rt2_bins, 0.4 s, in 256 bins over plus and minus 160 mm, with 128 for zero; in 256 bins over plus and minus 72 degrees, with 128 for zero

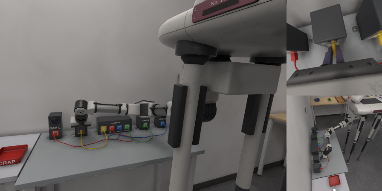R 764 418 51, 57 0 -82, 0 -100 0, 11. Base. Camera -228 430 468, 91 -38 -18, -38 -92 6

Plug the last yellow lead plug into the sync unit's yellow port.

0 128 128 128 128 128 128 196 128 128 128
